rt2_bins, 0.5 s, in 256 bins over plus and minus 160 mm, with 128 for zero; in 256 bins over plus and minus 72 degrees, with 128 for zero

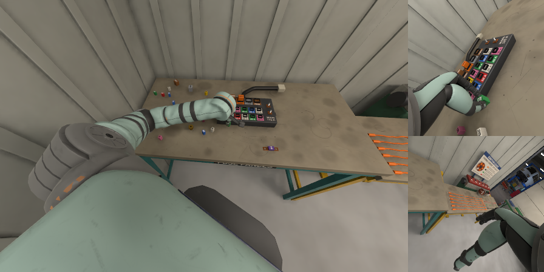R 356 -472 377, 0 0 -100, 91 -42 0, 81, tips 13 -10 103, 18 89 104, 3 90 105. L 457 188 87, 0 -1 -100, -99 -17 0, 2, tips 13 -27 104, 15 -47 105, 5 -37 56. Base. Camera 71 41 575, 44 33 -83, 57 -82 -2

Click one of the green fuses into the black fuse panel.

0 129 127 128 128 128 128 0 128 128 128 128 128 128 128 128 128 198 92 143 128 128 151 255 128 128 128 128 128 128 128 127 126 128 128 128
